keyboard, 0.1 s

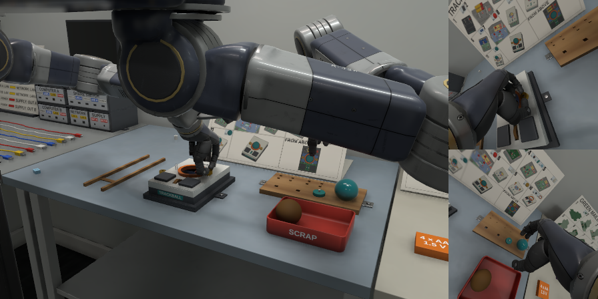R 195 229 722, 0 100 0, 47 0 88, 63, tips 15 8 124, 24 85 125, 7 86 126, -10 40 66, -21 40 59. L -39 332 810, 0 100 0, -36 0 -93, 5, tips 18 -32 106, 18 -61 108, 7 -45 63, -10 -43 56, -22 -42 51. Base. Camera 382, 0 32 95, 100 0 0

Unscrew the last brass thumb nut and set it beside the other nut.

L> r1 e1 z2 thumb 0 2 1 index 0 -2 0
